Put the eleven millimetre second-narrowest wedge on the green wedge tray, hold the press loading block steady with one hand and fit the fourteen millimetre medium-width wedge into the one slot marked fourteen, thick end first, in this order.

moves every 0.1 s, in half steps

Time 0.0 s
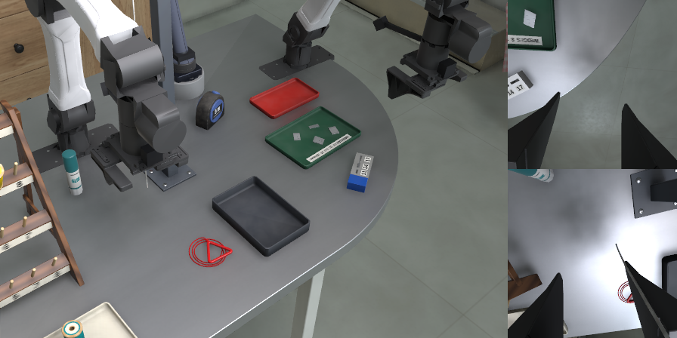C542 R456688452499600502580500560075 L589688523498600502580500560075

hold
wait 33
R510500501504500496500 L483510475500486500500
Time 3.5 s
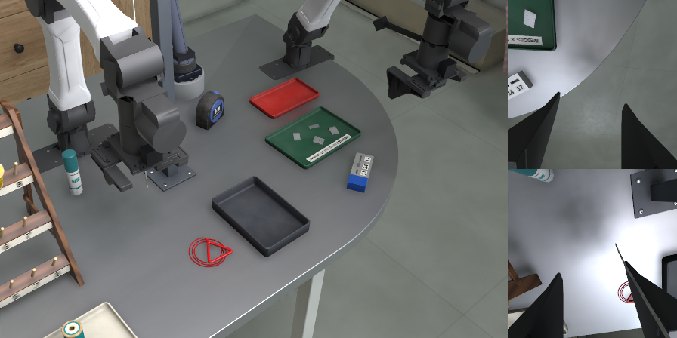C542 R456688452499600502580499560075 L589688522498600502580500560075

R518498501506500492500 L466522449500472500500
R527498499507500490500 L453532433499464499500
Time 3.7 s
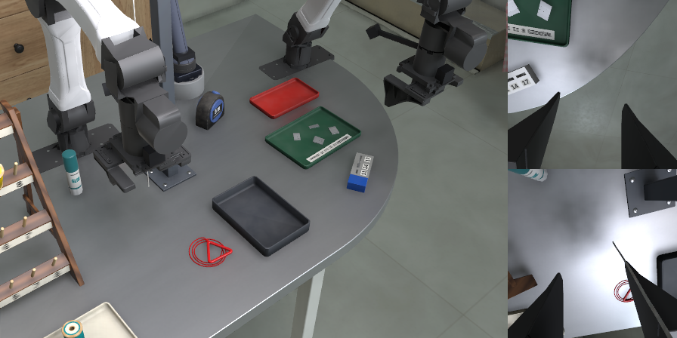C542 R458688453502600504580495560075 L585691517498600501572500569075

R527496493507500490500 L449534429499464499460
R525496483 L449532429499464499460
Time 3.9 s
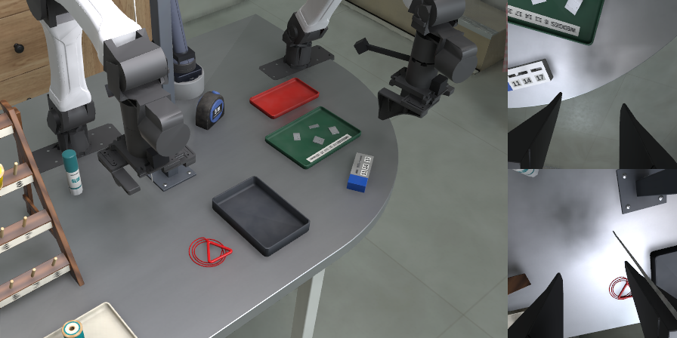C542 R461687452505600507580492559075 L580694510499600500563500577060

R525492477 L449532429500464500461
R524490470 L449530432500464500500
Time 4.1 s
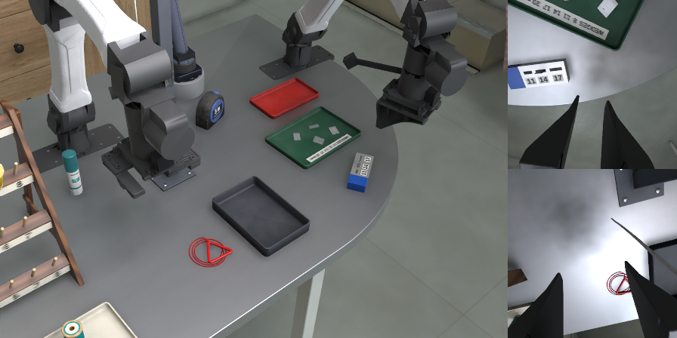C542 R463687449506600507580491559075 L575697503499600500553500585032

R523490469 L448528433500464500500
R516494479 L448528433500464500500
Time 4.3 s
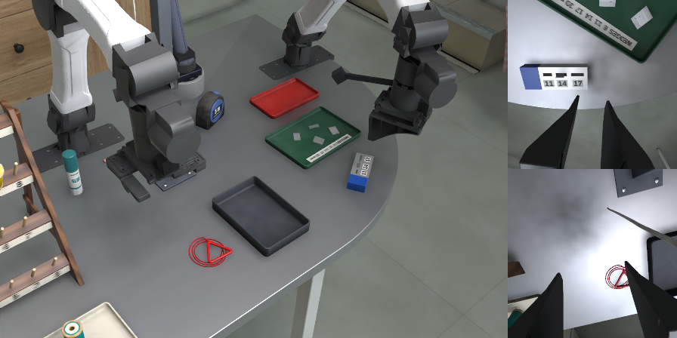C542 R465686447506600507580491559075 L571699498499600500545500589032

R508498492 L453528436500466497500
L470520456500478497500
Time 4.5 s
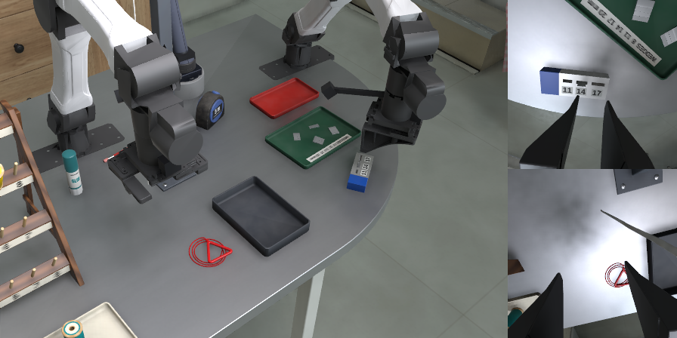C542 R466686446506600507580491559075 L566702491500600500532500595032

L486510480500490500500
hold
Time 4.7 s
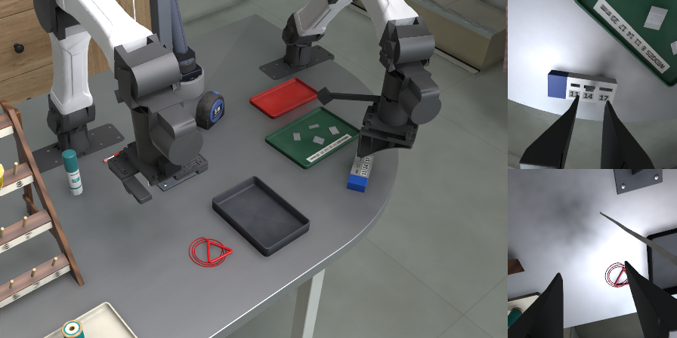C542 R466686446506600507580491559075 L565702490500600500530500595032

hold
hold
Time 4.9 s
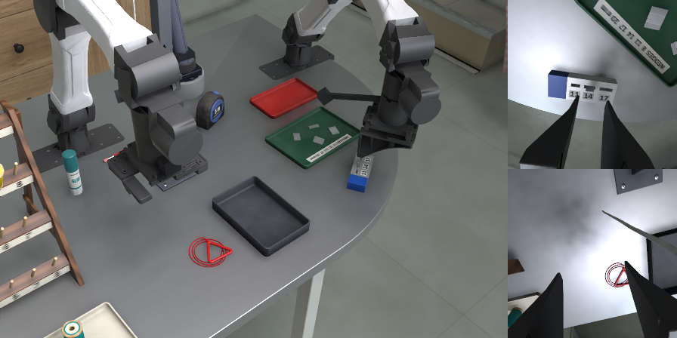C542 R466686446506600507580491559075 L565702490500600500530500595032

hold
hold
hold
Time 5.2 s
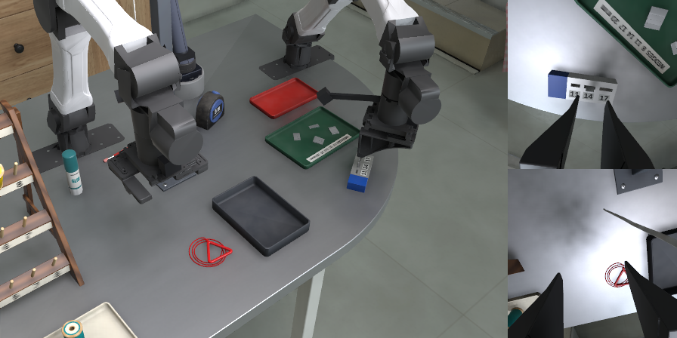C542 R466686446506600507580491559075 L565702490500600500531500595032

L507516496501494501492
L510528493503488503500
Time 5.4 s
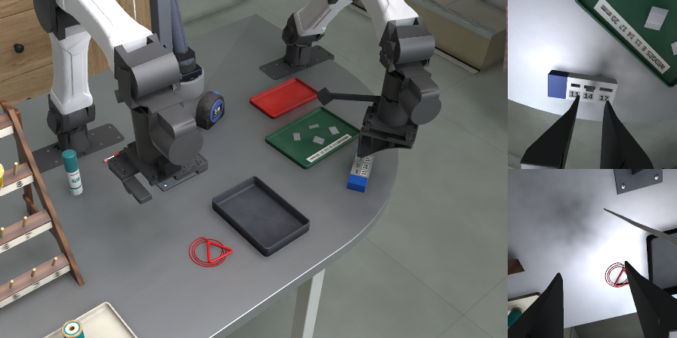C542 R466686446506600507580491559075 L565703490501600501531499595024

L508530494503490503500
L504522496
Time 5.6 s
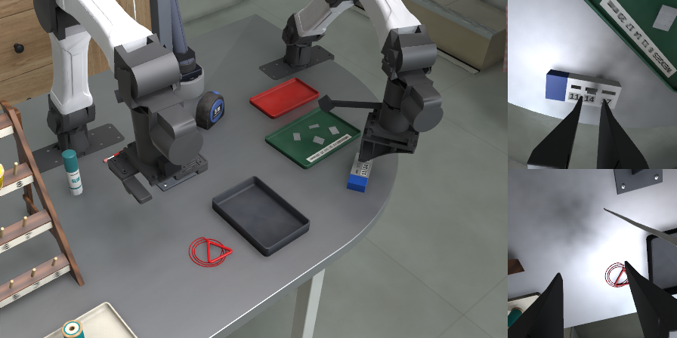C542 R466686446506600507580491559075 L566706489499600501526499597024

L501518499500498503500
L500518500
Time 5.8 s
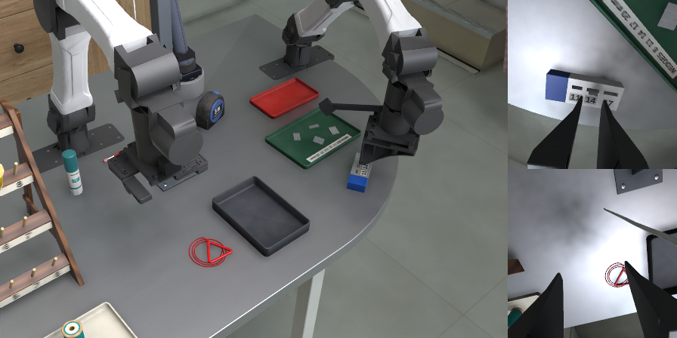C542 R466686446506600507580491559075 L566707489499600500525500597024

hold
hold
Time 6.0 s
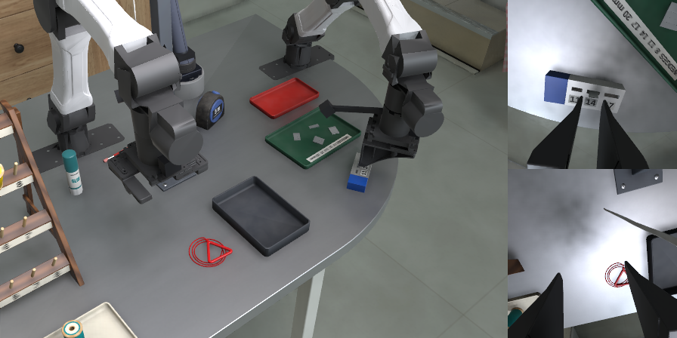C542 R466686446506600507580491559075 L566708489498600500525500597024

hold
L500508503501498501487
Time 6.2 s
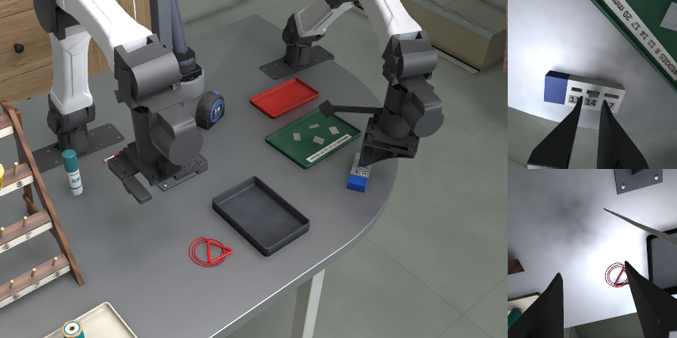C542 R466686446506600507580491559075 L566708489498600500525500597024

hold
L499506501
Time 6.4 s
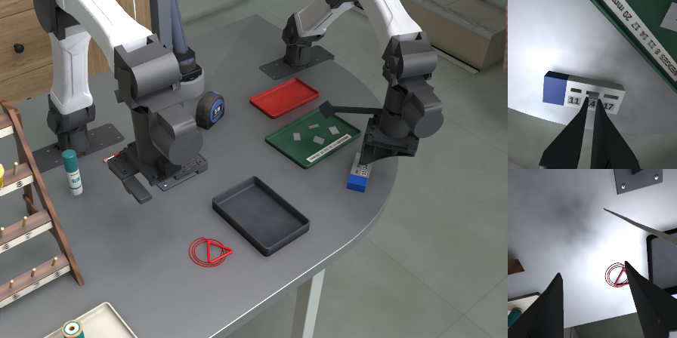C542 R466686446506600507580491559075 L566709489498600500525500597011

L500504500501500501497
hold
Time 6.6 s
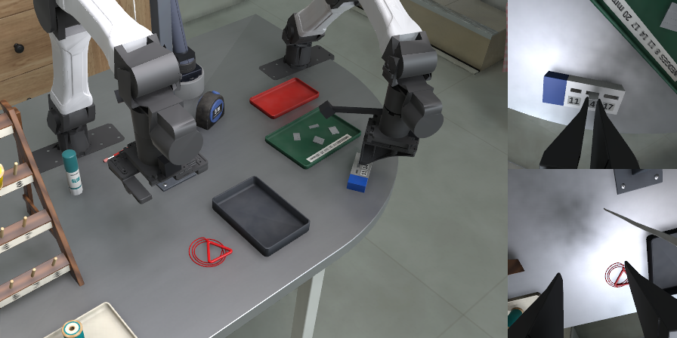C542 R466686446506600507580491559075 L566709489498600501525500597010

L500504500500500500495
hold
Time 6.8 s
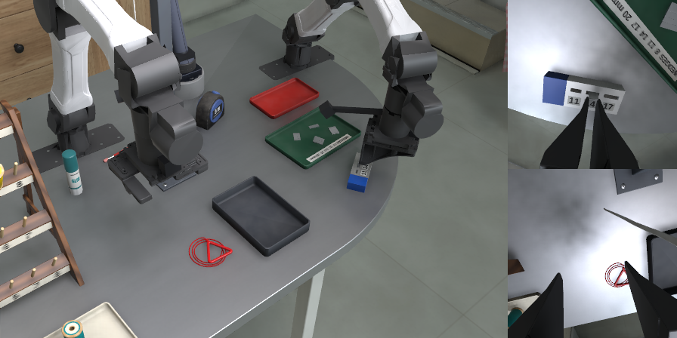C542 R466686446506600507580491559075 L566709489498600501525500597010

hold
R477490486496504501460 L501498501
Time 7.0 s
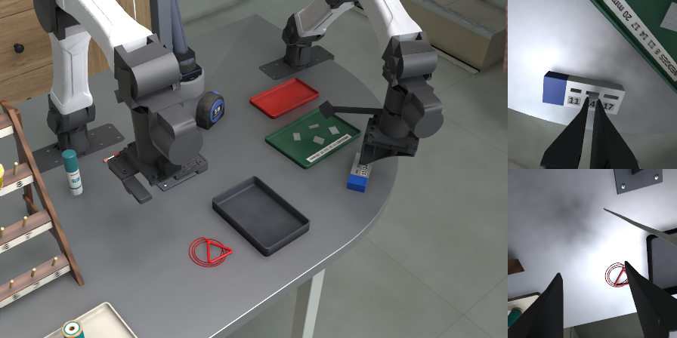C542 R465685445506600507580492559075 L566709489498600501525500597010

R453480473489510503460 L500490500
R439472470482514504464 L501480499
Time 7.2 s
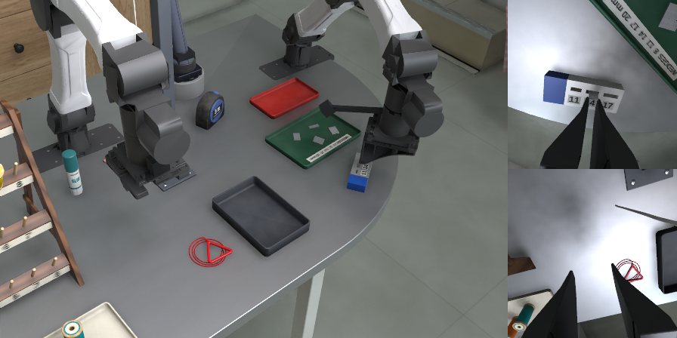C542 R460684442505600502583495556035 L566707489498600501525499597010

R438466483480514503500 L504474499500500500500
R436458510479514499500 L492480503494512494500
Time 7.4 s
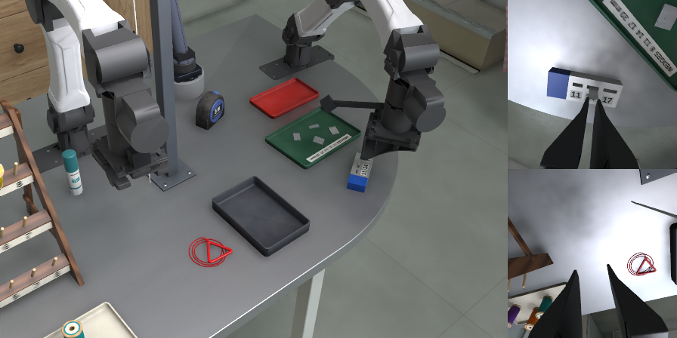C542 R454680441504600495585500552035 L566705489499600500526500597010

R433448538476516496500 L482490513487524490500
R433438564470514493500 L476494518483532486500
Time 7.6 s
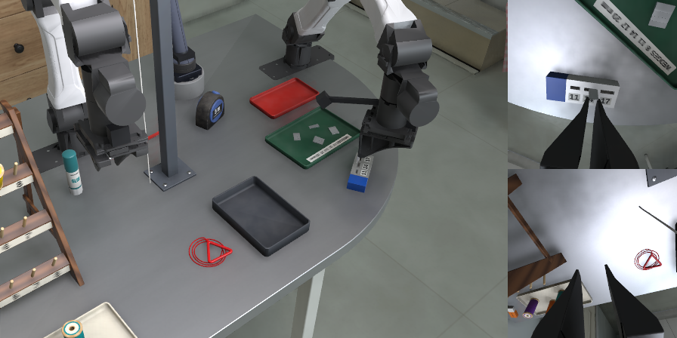C542 R448674445505599486588502547030 L564705490502600496535503594010

R438434576466510491500 L473492518482534484500
R450440581467502490500 L470492516482534484500
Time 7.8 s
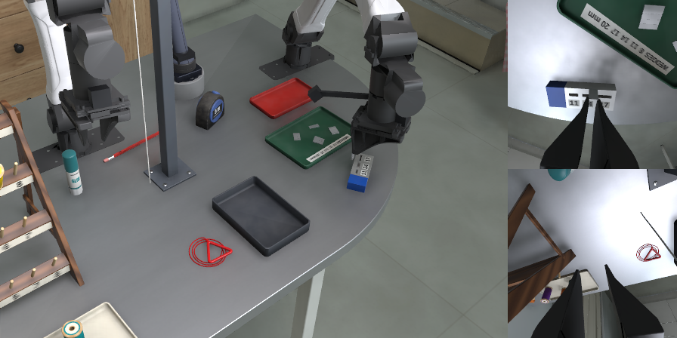C542 R442668453508596473589505545030 L561704492507599489545507589010

R463450582469496489500 L469492517483534483500
R482464578473484487500 L472492517483534483500
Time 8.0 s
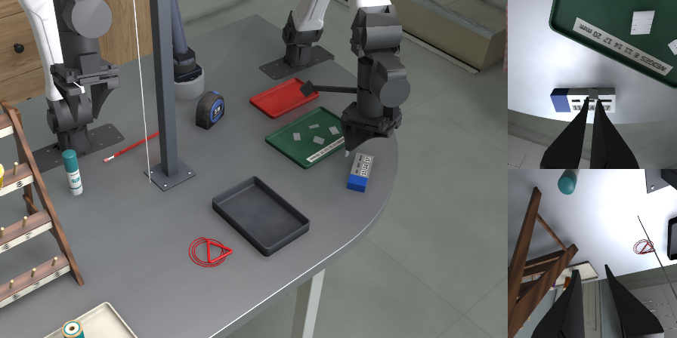C542 R440663460513592463588506547030 L558703493510598483556509583010

R496474572476476487500 L473494516482534484500
R506480562480470489500 L475494517482534484500
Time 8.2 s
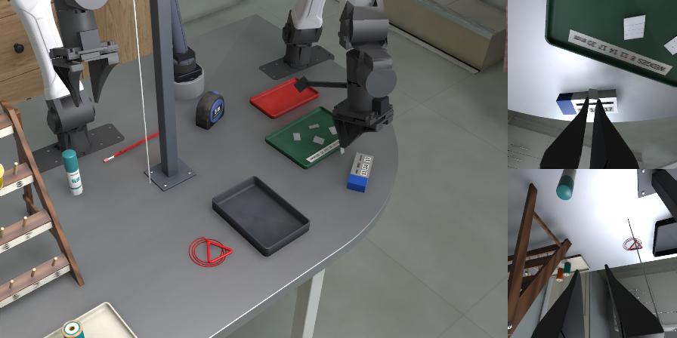C542 R440660467522588458584506555030 L556703495513596475565511575010

R508482554484470490500 L473496518483534483500
R504488533490480496500 L473500518483534483500
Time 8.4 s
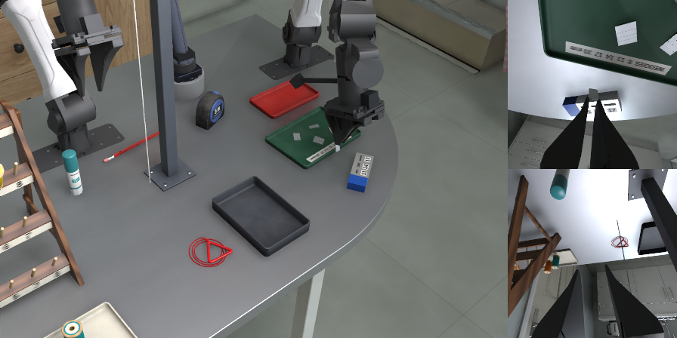C542 R441658472529585457578506563030 L553703497515594468574511566010

R499496516 L472506520482534484500
L472508520482532484500
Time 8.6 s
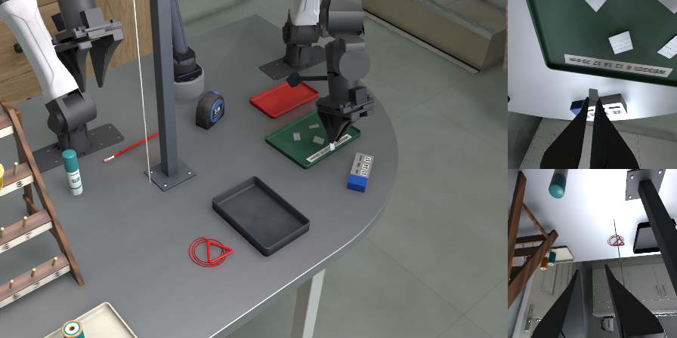C542 R441658473530585456577507564030 L550704499515591461582511557010

R497500503500500500500 L472508520482534484500
L472508517483534483500
